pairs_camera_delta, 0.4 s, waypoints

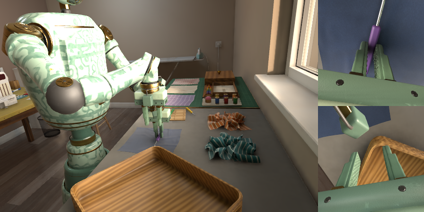R -22 60 766, 8 94 32, 96 2 -29, 39. L 0 131 937, 8 94 33, -96 -2 28, 12. Base. Camera 454, -8 -94 -33

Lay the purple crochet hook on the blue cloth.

R: position x=+0 y=+0 z=+0 rotation rx=+0.0 ry=+0.0 rz=-0.1 | L: position x=-1 y=+1 z=+1 grip=-2 | base forward=+0 left=+0 turn_left=+0.0
